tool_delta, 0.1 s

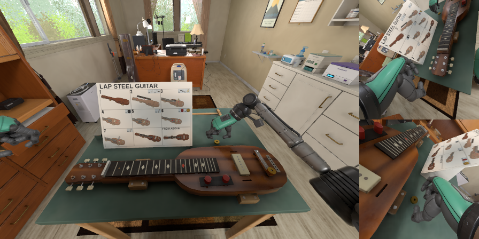R 183 436 396, 0 100 0, -100 0 -4, 29, tips 16 16 107, 16 77 108, 6 43 74, -10 40 66, -22 39 59. L -450 283 211, 0 100 0, -68 0 -73, 13, tips 17 -27 106, 17 -67 108, 6 -43 74, -10 -40 66, -21 -39 59. Base. Head 0 30. Camera 1286, 0 62 78, 100 0 0

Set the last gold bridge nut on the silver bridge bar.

R500499511500499500501t500499500i499500500m501500500r500500500l500500500 L500500500500500500501t500500500i500501499m500499499r500500500l500500500
